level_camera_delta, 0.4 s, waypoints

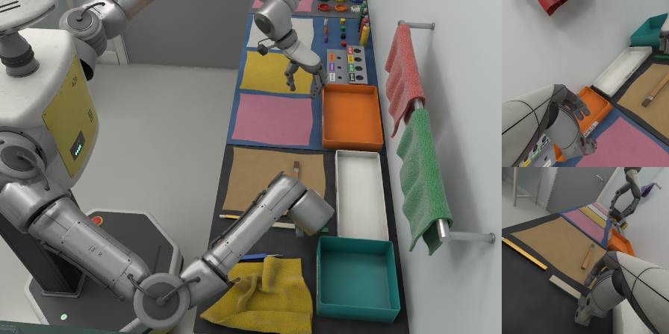R 121 1005 655, 0 100 0, 12 0 99, 12, tips 16 31 122, 18 71 124, 7 47 80, -11 43 71. L 147 883 1029, 0 100 0, -94 0 35, 44, tips 14 -20 134, 25 -81 135, 6 -81 135, -11 -82 131. Base. Camera 1036, 0 77 64, 100 0 0

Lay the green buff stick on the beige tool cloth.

R500529499500500500501t500500500i500500500m500500500r500500500 L500500500500500500501t500500500i500500500m500500500r500501500 B500500500
